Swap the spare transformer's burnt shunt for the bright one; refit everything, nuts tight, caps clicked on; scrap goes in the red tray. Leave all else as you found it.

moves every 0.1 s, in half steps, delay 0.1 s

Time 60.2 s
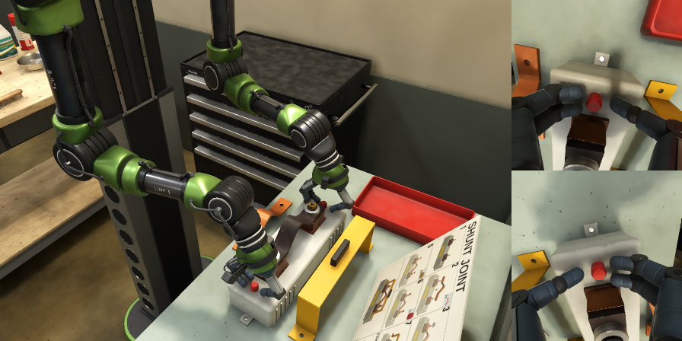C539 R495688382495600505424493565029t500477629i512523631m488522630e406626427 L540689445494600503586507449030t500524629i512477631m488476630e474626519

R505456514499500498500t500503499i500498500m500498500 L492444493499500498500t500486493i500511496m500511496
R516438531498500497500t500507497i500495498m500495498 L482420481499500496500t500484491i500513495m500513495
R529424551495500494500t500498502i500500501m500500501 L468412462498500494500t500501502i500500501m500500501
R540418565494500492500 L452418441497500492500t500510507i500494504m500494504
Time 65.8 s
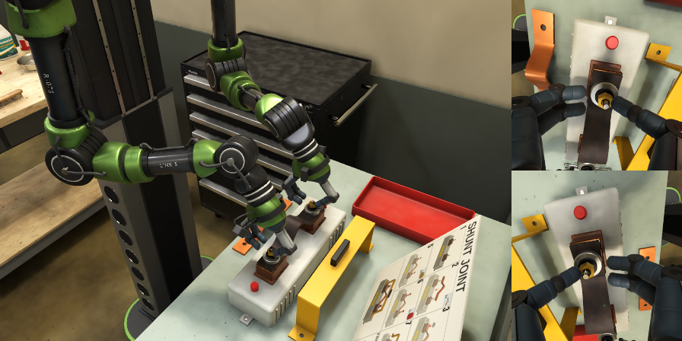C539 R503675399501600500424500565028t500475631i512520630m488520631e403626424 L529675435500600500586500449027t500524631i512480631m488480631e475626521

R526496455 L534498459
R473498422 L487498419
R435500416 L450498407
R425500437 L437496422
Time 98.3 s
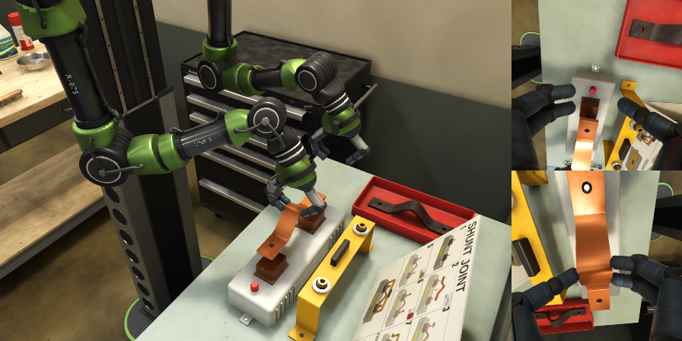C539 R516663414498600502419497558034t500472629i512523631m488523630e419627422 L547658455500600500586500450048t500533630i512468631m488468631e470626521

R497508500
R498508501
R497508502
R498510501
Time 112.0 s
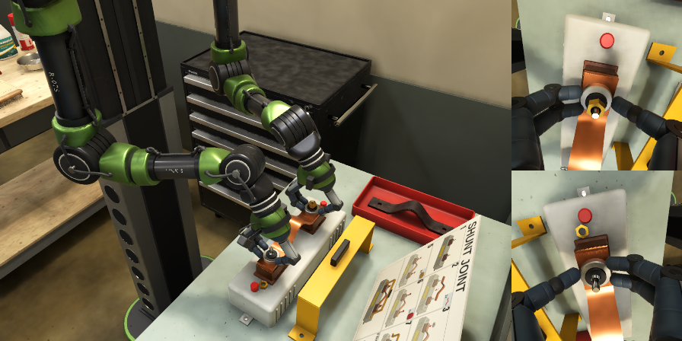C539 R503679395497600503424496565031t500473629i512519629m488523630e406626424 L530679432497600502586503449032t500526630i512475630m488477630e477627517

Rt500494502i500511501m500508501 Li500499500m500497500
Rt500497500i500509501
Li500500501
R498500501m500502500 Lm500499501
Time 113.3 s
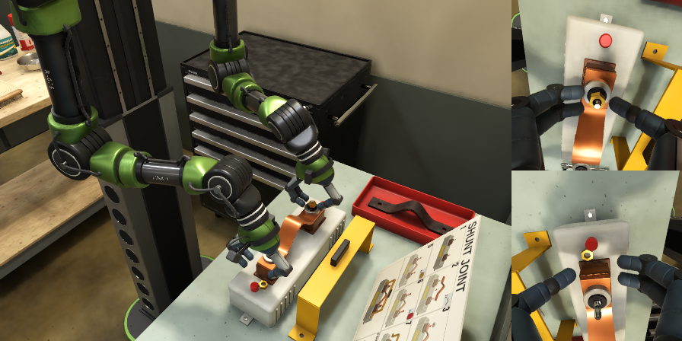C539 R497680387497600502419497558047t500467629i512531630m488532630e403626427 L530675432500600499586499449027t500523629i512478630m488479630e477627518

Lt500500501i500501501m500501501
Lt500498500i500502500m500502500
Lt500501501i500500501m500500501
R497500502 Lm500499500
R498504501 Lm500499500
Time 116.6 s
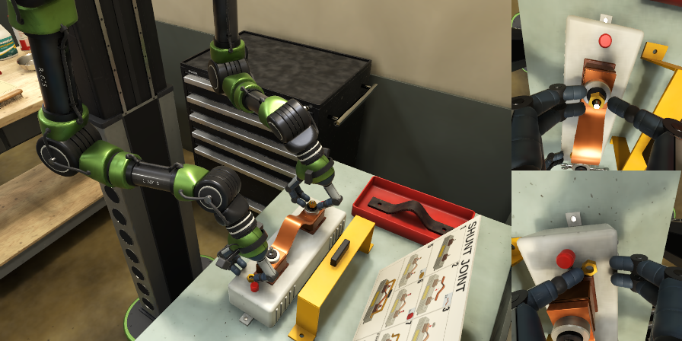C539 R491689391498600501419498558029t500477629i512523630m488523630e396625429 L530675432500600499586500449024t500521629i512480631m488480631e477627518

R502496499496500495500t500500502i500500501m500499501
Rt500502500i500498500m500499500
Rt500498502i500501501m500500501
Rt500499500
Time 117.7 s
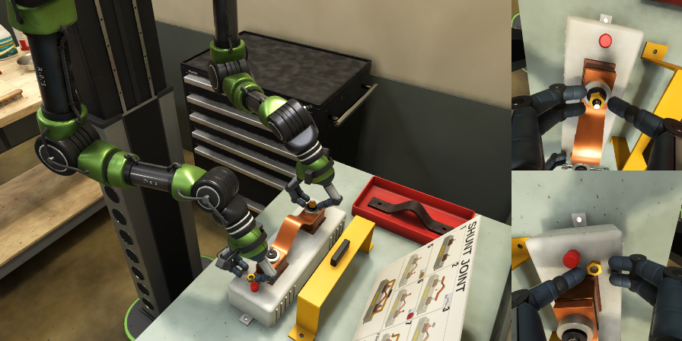C539 R492689390501600499419502558027t500477629i512522630m488522631e396625429 L530675432500600499586500449024t500521629i512480631m488480631e477627518

hold
Rt500505500i500495500m500495500
hold
Rt500505500i500495500m500495500
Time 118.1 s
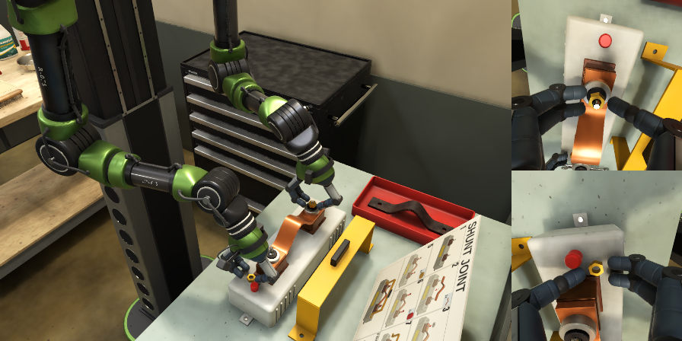C539 R492689389501600499419502558023t500480629i512519630m488519631e396625429 L530675432500600499586500449024t500521629i512480631m488480631e477627518

Rt500505500i500495500m500495500
Rt500505500i500495500m500495500
Rt500505500i500495500m500495500
Rt500505500i500495500m500495500
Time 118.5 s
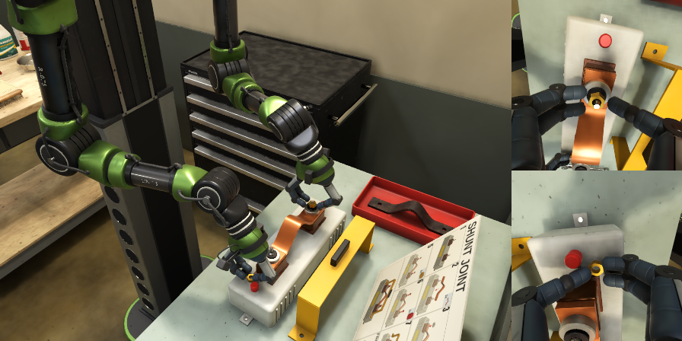C539 R492689389501600499419502558010t500486629i512514631m488514631e396625429 L530675432500600499586500449024t500521629i512480631m488480631e477627518

Rt500505500i500495500m500495500
Rt500501500i500495500m500497500
Rt500499500i500494499m500500499
Ri500494499
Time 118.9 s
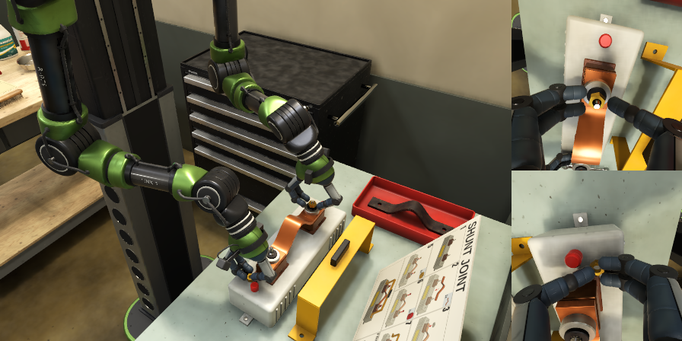C539 R492688389501600499419502558004t500489630i512510632m488510632e396625429 L530675432500600499586500449024t500521629i512480631m488480631e477627518

Rt500503499i500499499m500497499
Rt500505497i500499498m500496498
hold
Rt500504498m500496498
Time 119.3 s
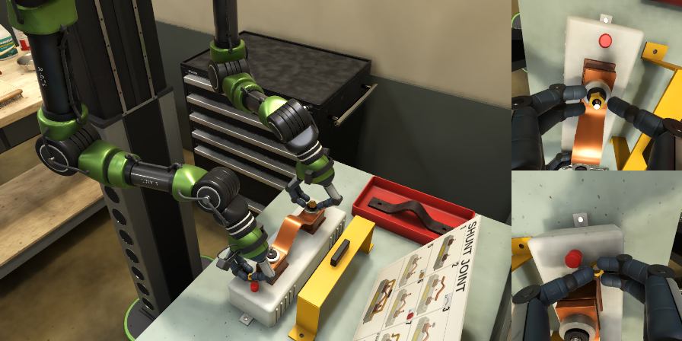C539 R492689389501600499419502558004t500489629i512509631m488511631e396625429 L530675432500600499586500449024t500521629i512480631m488480631e477627518

Rt500503499i500499499
hold
hold
R498496501
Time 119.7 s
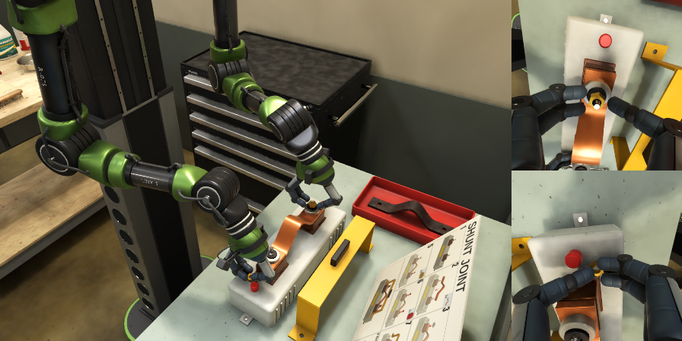C539 R492689389501600499419502558004t500489629i512509631m488511631e396625429 L530675432500600499586500449024t500521629i512480631m488480631e477627518

R498490501
R498484501
R498476501
R498466501
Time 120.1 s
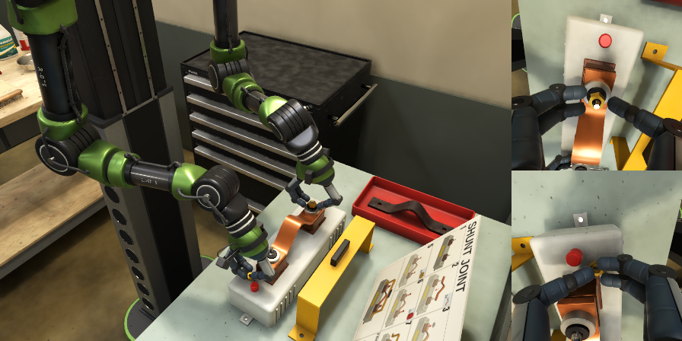C539 R492687389501600499419502558004t500489630i512509631m488511631e396625429 L530675432500600499586500449024t500521629i512480631m488480631e477627518

R498456501
R498440501
R500426503
R512422509500502500500
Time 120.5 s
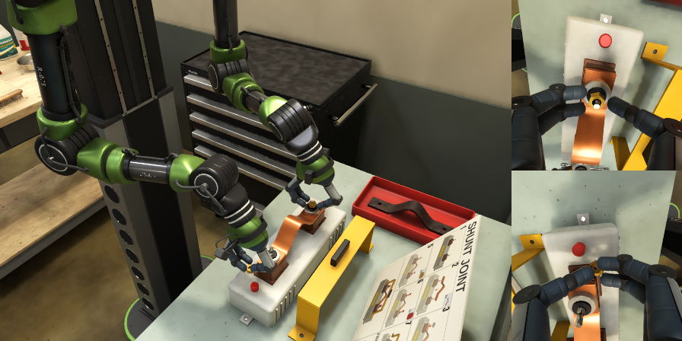C539 R492679389501600499419502558004t500489630i512509631m488511631e396624429 L530675432500600499586500449024t500521629i512480631m488480631e477627518

R525426516500506500500
R544444524500510500500
R556464530500512500500
R552488528500512500500
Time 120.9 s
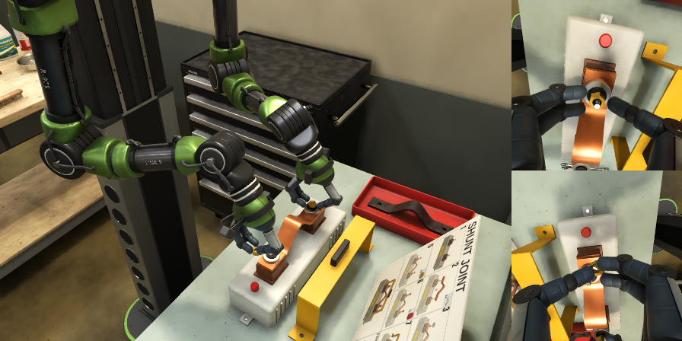C539 R497668392502600499421502561004t500489630i512509631m488511631e399625427 L530675432500600499586500449024t500521629i512480631m488480631e477627518

R537506522
R518510514
R506506508500502500500 L497498502
hold
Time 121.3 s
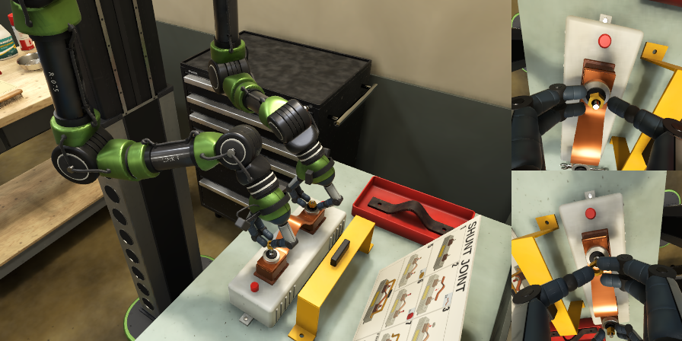C539 R503668395501600499424502564004t500489630i512509631m488511631e405626424 L530675432500600499586500449024t500521629i512480631m488480631e477627518

R498500501
hold
hold
R500500500
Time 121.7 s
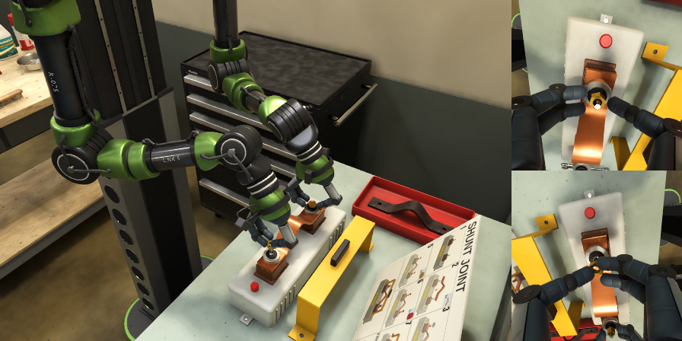C539 R503668395501600499424502565004t500489630i512509631m488511631e406626424 L530675432500600499586500449024t500521629i512480631m488480631e477627519

R498504501
R498508501
R498510501t500504498i500500501
R498510501
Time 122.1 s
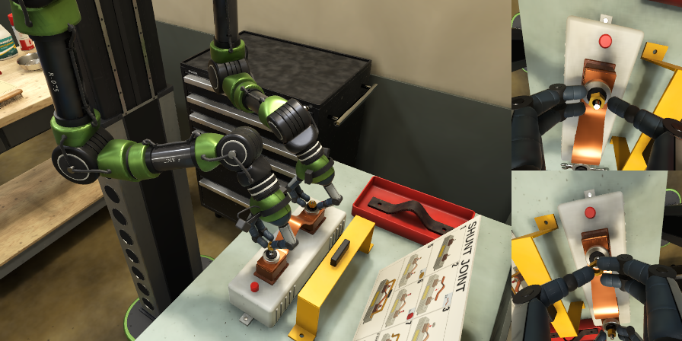C539 R504669395501600499424502565004t500489630i512509631m488511631e406626424 L530675432500600499586500449024t500521629i512480631m488480631e477627519

R498510501
R498512501i500498498
R498512501
R498512501
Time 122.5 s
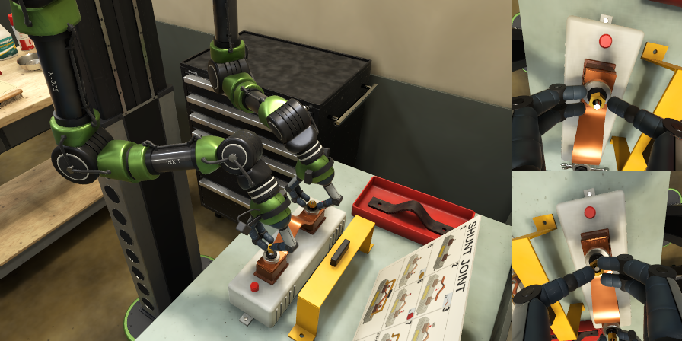C539 R504671395501600499424502565004t500489629i512509631m488511631e405626424 L530675432500600499586500449024t500521629i512480631m488480631e477627519

R498510501
R498508501
hold
hold
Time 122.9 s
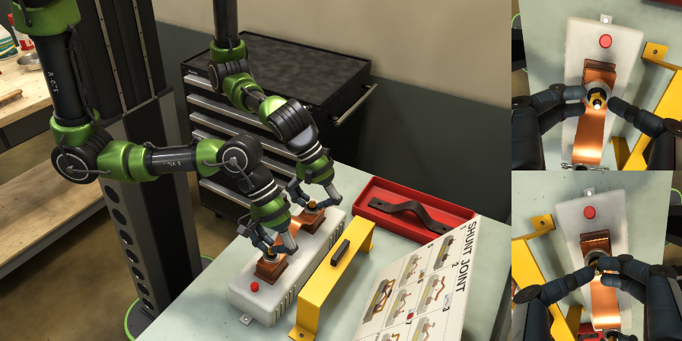C539 R504673395501600499424502565004t500489629i512509631m488511631e405626424 L530675432500600499586500449024t500521629i512480631m488480631e477627519

R497500500
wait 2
Rt500501499i500499499m500498499
Rt500499500i500499500m500499500
Rt500498500i500502500m500502500
Rt500497500i500503500m500503500
Rt500496500i500505500m500505500
Rt500492500i500509500m500508500
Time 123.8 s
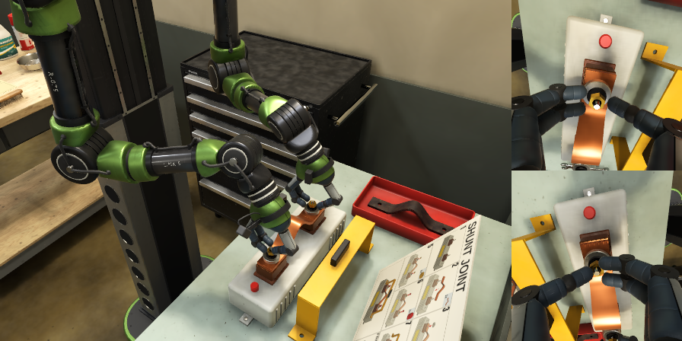C539 R504673395501600499424502565008t500487629i512512631m488513632e405626424 L530675432500600499586500449024t500521629i512480631m488480631e477627519

Rm500507499
Rt500495500m500504499
hold
hold
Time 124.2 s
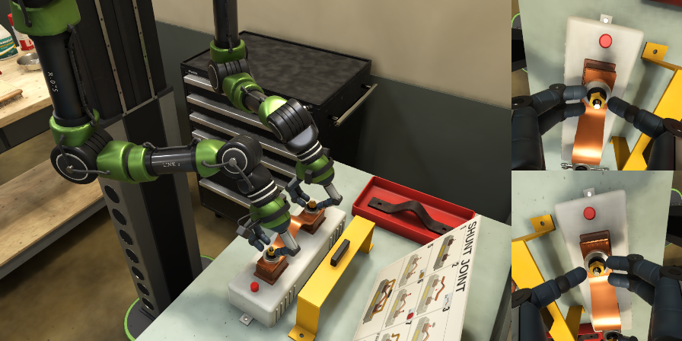C539 R503673395501600499424502565023t500479629i512520631m488520631e405626424 L530675432500600499586500449024t500521629i512480631m488480631e477627519

R498504501
R497510502501500502500
R485514487502500503500 L488498484
R462510461 L470498455
R472504454 L479498448
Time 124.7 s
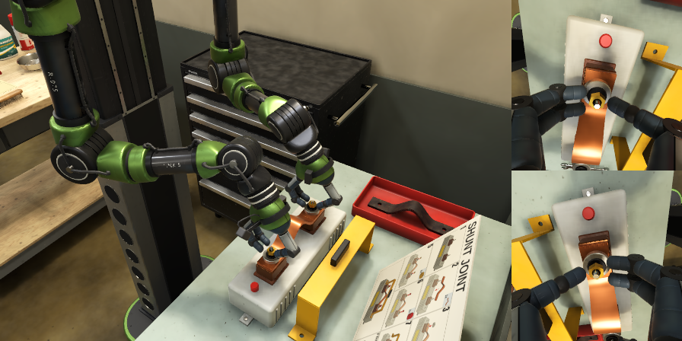C539 R503675395500600499424501565024t500479629i512520631m488520631e405626424 L529675431500600499586500449024t500521629i512480631m488480631e477627518

R512500473 L518498474
R554498514 L548498523
R569498560 L559500573500500500500
R552498583 L537500593
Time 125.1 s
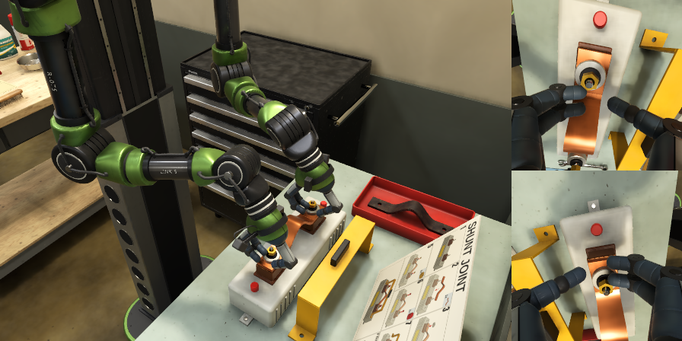C539 R503675389500600500424500565025t500479629i512520631m488522631e407626424 L530675426500600499586500449025t500521629i512478632m488480631e479627514

R515498582m500492498 L503500582i500508497
R474498545i500496498m500497499 L465500537
R431500490 L436500479i500501499
R423498443 L434498432
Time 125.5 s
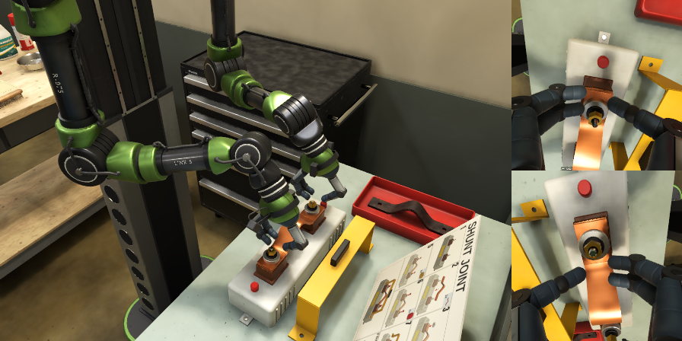C539 R507675402500600499424500565024t500479629i512521631m488520631e408627423 L532675439500600499586500449024t500521629i512480631m488479631e474626522

R442498416 L459498408
R475504423 L490498419
R528502458t500504499 L533498464t500495499
R564498511 L560498525t500498500
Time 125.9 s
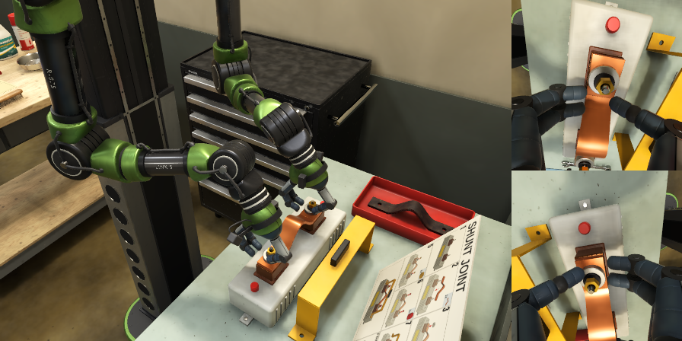C539 R498675391500600500424500565025t500478630i512520630m488520630e402626426 L526675427500600499586499449025t500522630i512481630m488480631e479627516

R576498562 L566500575
R554498585 L540500593i500501500
R518496582m500493498 L503498582t500501500
R473498544 L465500537
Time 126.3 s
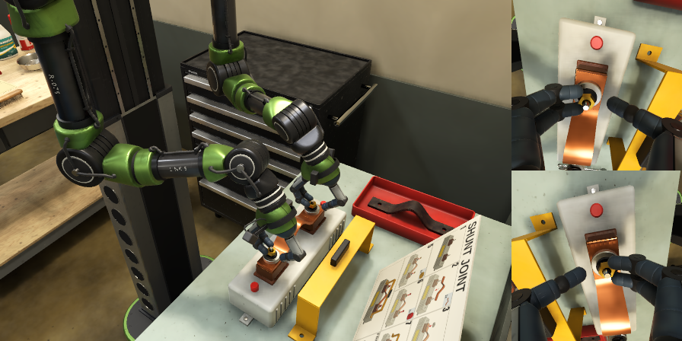C539 R507675396500600500424500565027t500479629i512524631m488522631e410627423 L533675433500600500586500449027t500521630i512478631m488476632e476627518

R430500488m500499500 L434500478
R423500443 L434498432
R442498416 L458496406
R477506424 L492498418t500496499
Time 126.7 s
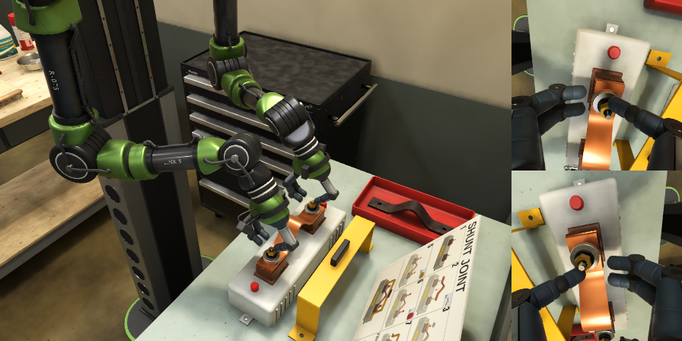C539 R502674399501600500423501564026t500477630i512520630m488520630e403626424 L528675435501600500586499450028t500525631i512480631m488480631e476626522

R528506458 L535498463t500495498
R566500510 L561498523t500498499
R576498562 L566500575
R554496585 L541500598
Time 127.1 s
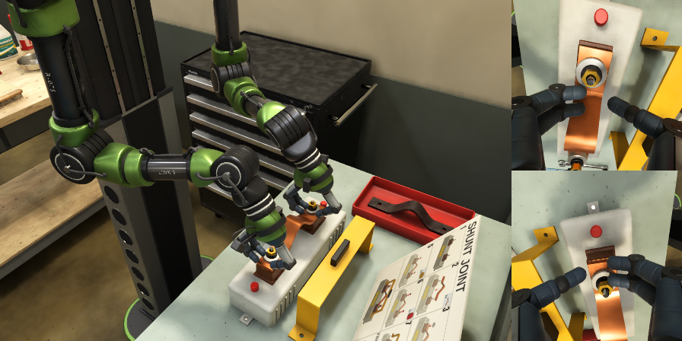C539 R502676389500600500424500565024t500479629i512520630m488521631e407626424 L529675425500600499586500449025t500521629i512479631m488480631e479627514

R519496584 L505502588i500509497
R474498545 L468502543i500503499
R430500491 L436500479
R423500443 L433498430
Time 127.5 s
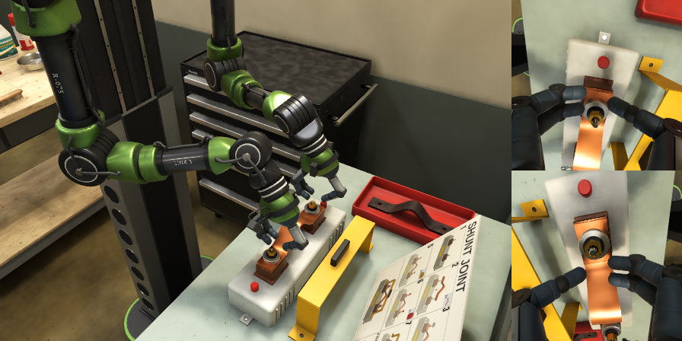C539 R507675402500600499424500565024t500479629i512521631m488520631e408627423 L532675439500600499586500449024t500521629i512480630m488479631e474626522

R441498414 L458498406
R476506420 L491502423t500497500
R528506458 L536504465
R567498511 L563498522
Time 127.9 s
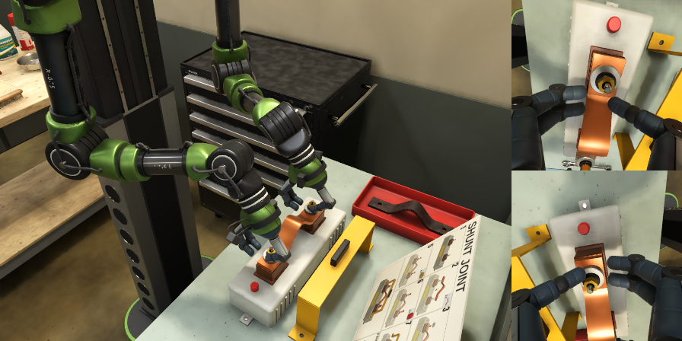C539 R498675391500600500424500565024t500479629i512520630m488520631e402626426 L525675427501600499586499449024t500521629i512480630m488480631e479627516

R578498564 L566500575
R561496585 L546500596i500501500
R539496579 L525502587i500509498
R508496542 L499502544
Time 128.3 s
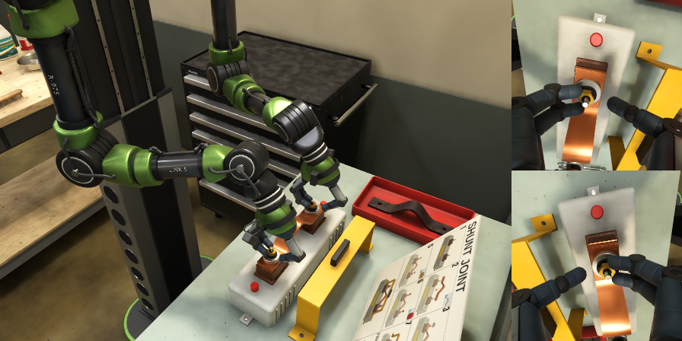C539 R506676395499600500424499565026t500479629i512523631m488523631e410627423 L533675432500600499586500449027t500521629i512477631m488475632e477627517

R467500487 L470500481i500501499
R451500457 L459498448
R459500461 L467498455i500499500
hold
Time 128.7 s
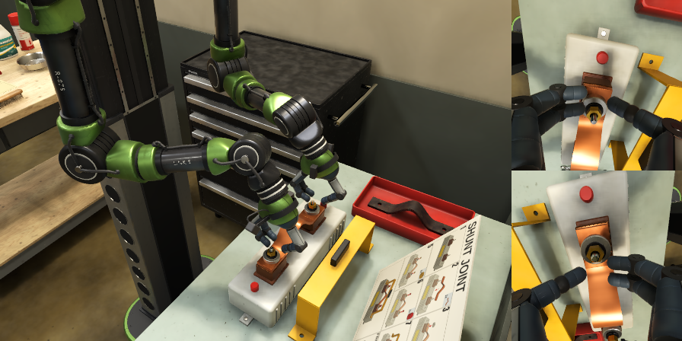C539 R506675398499600500424500565024t500479629i512520630m488520631e407627424 L532675435500600499586500449023t500521629i512481630m488480631e476626520

L492498496
hold
hold
hold
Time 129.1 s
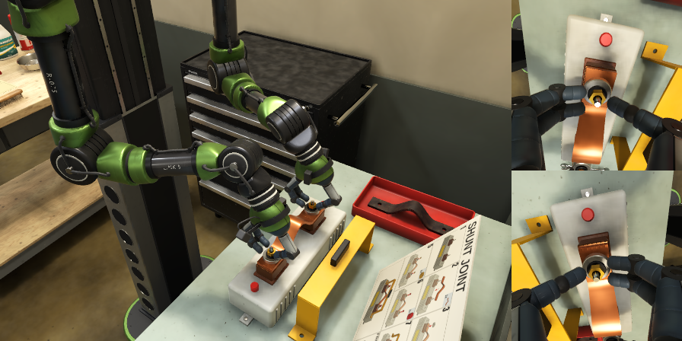C539 R503675395500600500424500565023t500479629i512520630m488520631e406626424 L529675432500600500586499449024t500521629i512480630m488480631e477627518

hold
R472500471 L480500468
R458500449 L469500443
R485500458 L493498455
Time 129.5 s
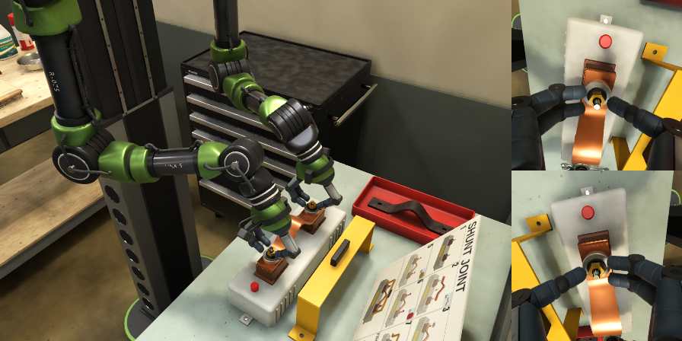C539 R503675395500600500424500565023t500479629i512520630m488520631e405626424 L529675431500600499586500449024t500521629i512480630m488480631e477627518

R534498491 L535498496
R566498540 L556498550
R566498575 L554500585
R535496584 L522500590i500508498
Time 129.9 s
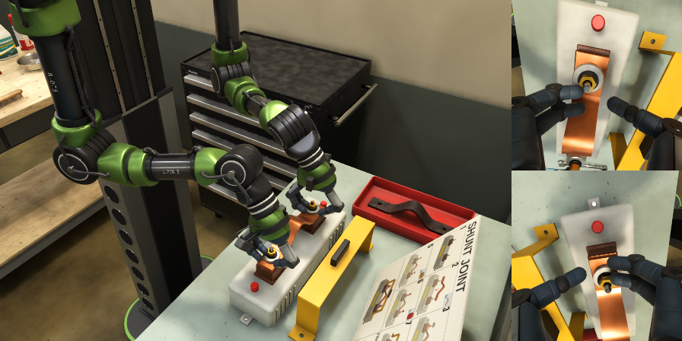C539 R504676390499600500424499565026t500479629i512520630m488526632e408627424 L531675427500600500586500449027t500521629i512473633m488480631e479627514

R497498571m500495498 L486502569i500506498
R452500520 L449502512i500502499m500504499
R424500468m500499500 L431500457m500501500
R431500427m500500501 L446496418
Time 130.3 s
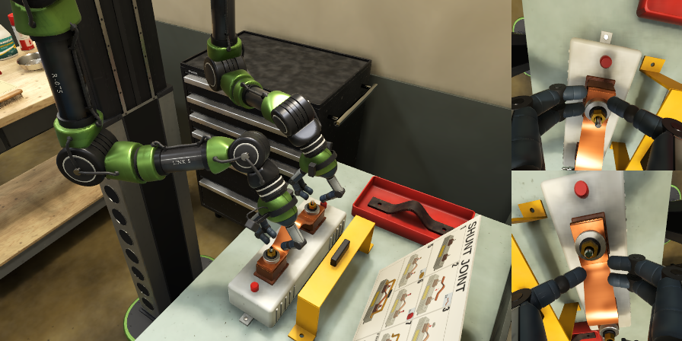C539 R506675402500600499424500565023t500479629i512520630m488520630e407626423 L531675438500600499586500449023t500521629i512481630m488480631e474626523

R459500415 L474496411
R505508441 L503506462
R552500482 L530500519
R573498539 L534500547
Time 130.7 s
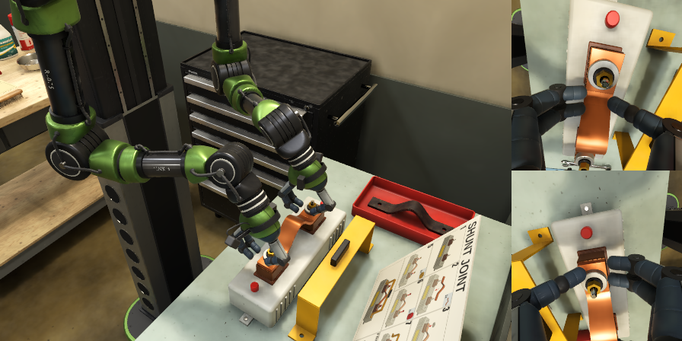C539 R498675390500600500424500565024t500479629i512520630m488520631e403626426 L525675426501600500586499449024t500521629i512481630m488480631e479627515

R571496579
R552496586
R523498566m500495498
R480502510
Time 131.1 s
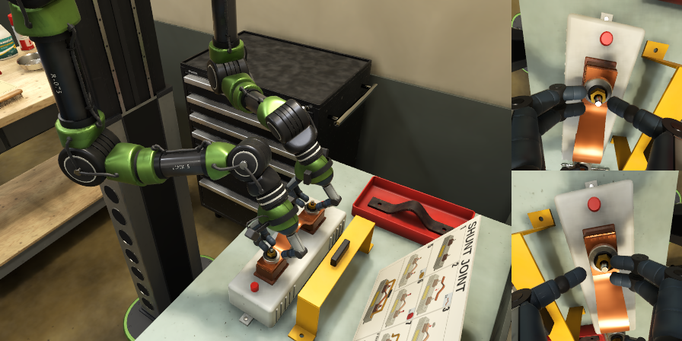C539 R508675398500600500424500565025t500479629i512523631m488521632e411627423 L529675432500600499586499449023t500521629i512481630m488480631e477627518

R453500466i500499500m500500499
R453500456
hold
hold
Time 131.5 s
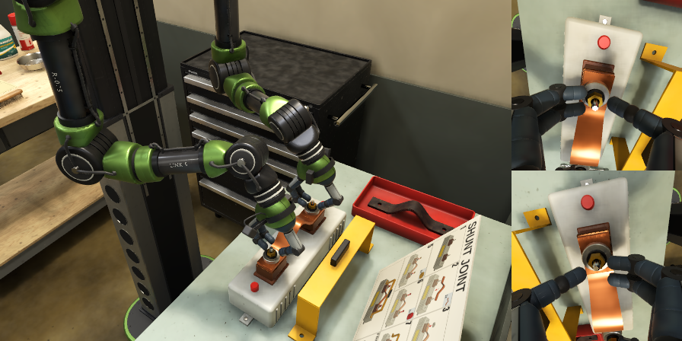C539 R505675396500600500424500565023t500479629i512520630m488520630e406626424 L530675432500600499586500449023t500521629i512481630m488480631e477627518

R498498501
hold
hold
hold
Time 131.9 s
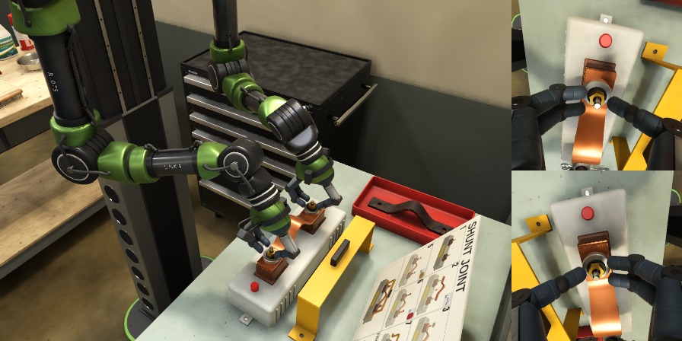C539 R503675395500600500424500565023t500479629i512520630m488520630e406626424 L530675432500600500586500449023t500521629i512481630m488480631e477627518

R474498472
R456498450
R485498458
R534498491
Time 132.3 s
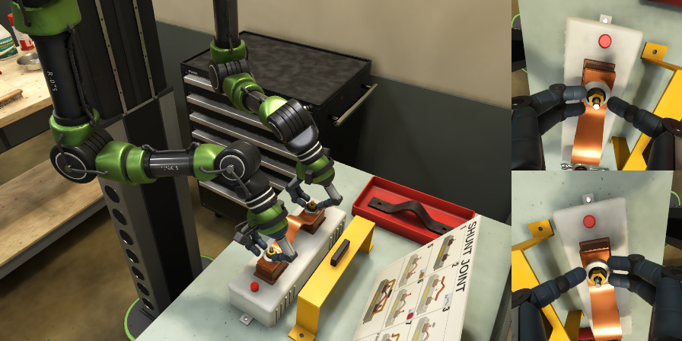C539 R500675392500600500424500565023t500479629i512520630m488520630e404626425 L530675432500600499586500449023t500521629i512481630m488480631e477627518

R566498540
R565500574
R534498583m500493498
R497500571m500495499
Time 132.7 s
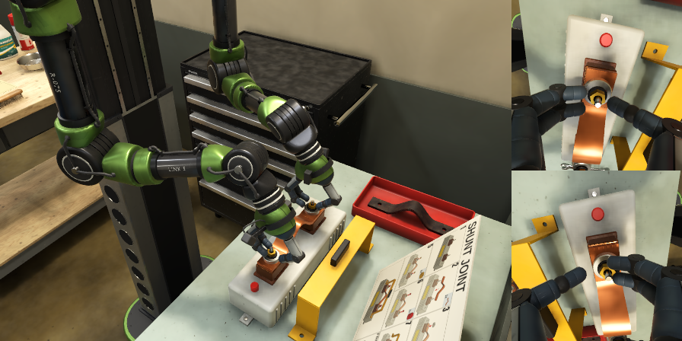C539 R506675393498600499424500565025t500479629i512520630m488524631e409627423 L529675432500600500586499449023t500521629i512481630m488480631e477627518

R464498535m500498500
R432498477
R436498434m500501500
R457500419
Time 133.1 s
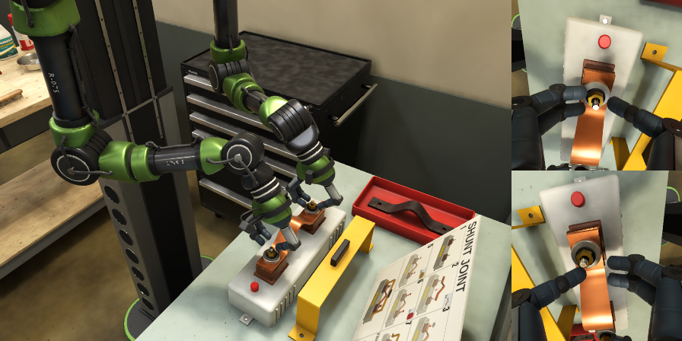C539 R503675400500600500424500564024t500479629i512520631m488519630e404626424 L530675432500600499586500449023t500521629i512481630m488480631e477627519

R494506459
R531502511
R538500536
R526498530
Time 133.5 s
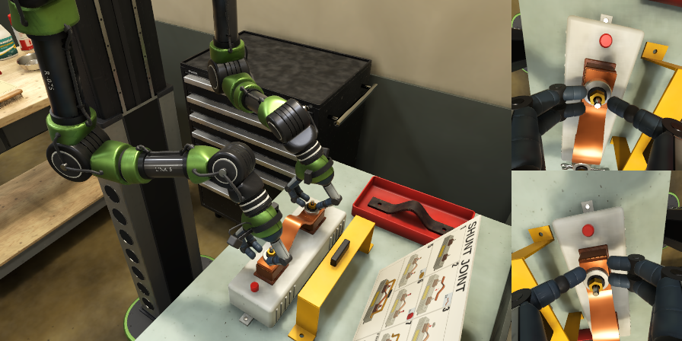C539 R500675392500600500424500565024t500479629i512520631m488520630e404626425 L529675431500600500586499449023t500521629i512481630m488480631e477627518

hold
hold
hold
hold
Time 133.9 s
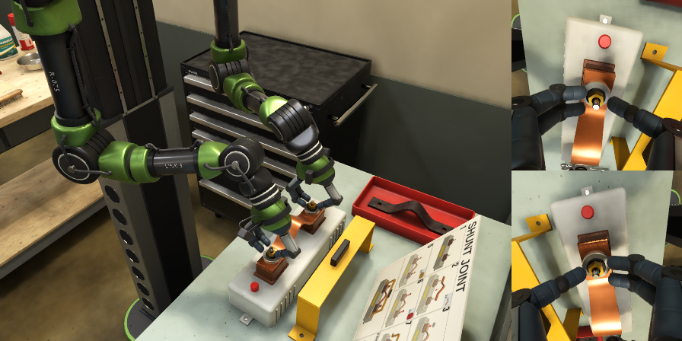C539 R504675396500600500424500565024t500479629i512520631m488520630e406626424 L530675432500600499586500449023t500521629i512481630m488480631e477627518

hold
R499500498
R499500498
hold
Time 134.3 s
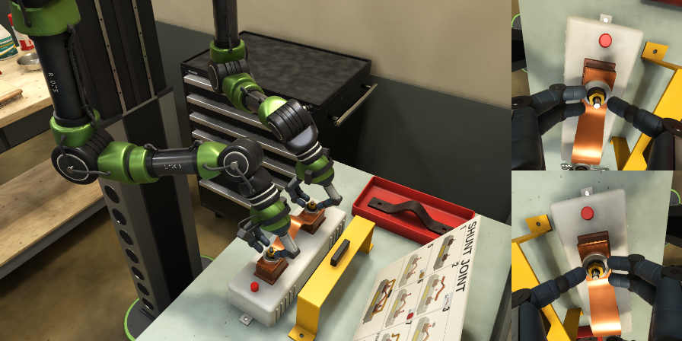C539 R503675395500600500424500565024t500479629i512520631m488520630e406626424 L530675432500600500586500449023t500521629i512481630m488480631e477627518

hold
hold
hold
R500500500500496500500 L500500500500494500500
